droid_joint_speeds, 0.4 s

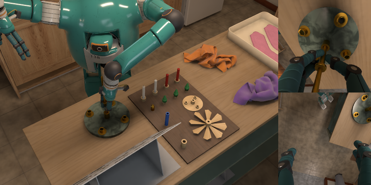R joints 135 96 -81 104 124 -115 -6, 351 -344 369, 0 0 -100, 64 77 0, 126, tips 0 -75 146, 12 74 147, -12 74 147. L joints 124 41 -107 91 -54 58 69, 462 -8 103, -9 -20 -98, 98 13 -11, 0, tips 0 9 145, 12 -9 147, -12 -6 146. Torso joints 459. Base. Camera 1303 39 1115, -66 8 -74, 12 99 0

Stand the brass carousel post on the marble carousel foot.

[0.00, 0.00, 0.00, 0.00, 0.00, 0.00, 0.00, 0.00, 0.000, 0.000, 0.000, 0.000, 0.000, 0.000, 0.000, 0.000, 0.000, -0.07, -0.04, -0.03, 0.00, -0.06, -0.08, 0.01, 1.00, 0.000, 0.000, 0.000, 0.000, 0.000, 0.000, 0.000, 0.000, 0.000, 0.000, 0.000, 0.000, 0.000]
